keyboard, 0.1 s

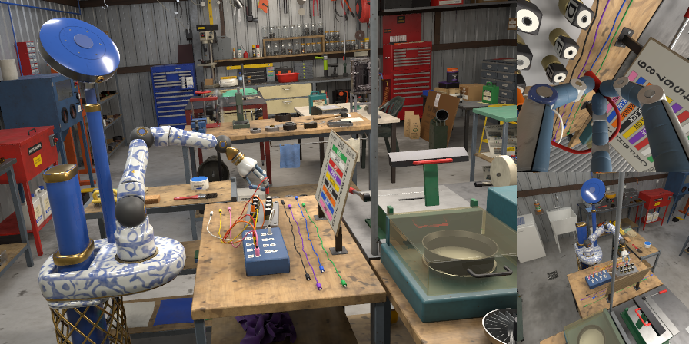R -9 611 1936, 67 74 -5, 74 -67 -4, 8, tips 0 -19 147, 8 0 142, -9 0 143. Base. Camera 1685, -2 27 96, 100 7 0

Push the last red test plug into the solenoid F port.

> d1 f8 x1
